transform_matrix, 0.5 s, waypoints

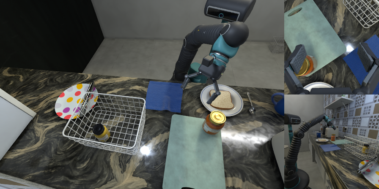R 441 423 202, 71 14 -69, 20 -98 0, 96. Camera 735 598 636, -26 -55 -79, -83 54 -10
matrix: 0.678 0.201 0.707 0.441 0.140 -0.980 0.144 0.423 0.722 0.001 -0.692 0.202; gripper: 0.096

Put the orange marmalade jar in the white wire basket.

matrix: 0.704 0.263 0.660 0.334 0.192 -0.965 0.180 0.499 0.684 0.000 -0.730 0.174
